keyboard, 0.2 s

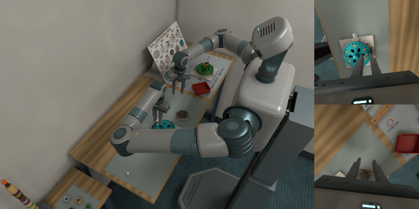R 128 1035 1068, 0 100 0, 99 0 15, 45. L -2 1044 840, 0 100 0, -87 0 49, 23. Base. Camera 1139, 0 73 68, 100 1 0

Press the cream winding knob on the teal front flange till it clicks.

L> a1 f1
